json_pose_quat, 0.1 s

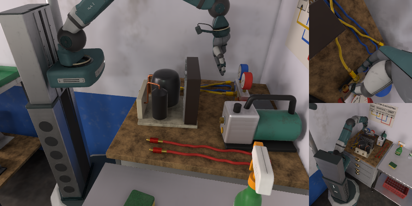R 675 -130 383, 14 -63 -77, 20 77 -60, 18, tips 15 23 124, 15 70 125, 6 43 74. Base. Camera 402 -918 735, 0 85 -53, 100 -1 -2
{"arm": {"position": [0.675, -0.130, 0.383], "rotation": [0.098, 0.072, 0.937, -0.328], "gripper": 0.018, "thumb": [0.015, 0.023, 0.124], "index": [0.015, 0.070, 0.125], "middle": [0.006, 0.043, 0.074]}, "base": [0.000, 0.000, 0.000]}

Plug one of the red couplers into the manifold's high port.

{"arm": {"position": [0.666, -0.134, 0.429], "rotation": [0.071, 0.054, 0.942, -0.325], "gripper": 0.022, "thumb": [0.015, 0.021, 0.124], "index": [0.015, 0.072, 0.125], "middle": [0.006, 0.044, 0.074]}}
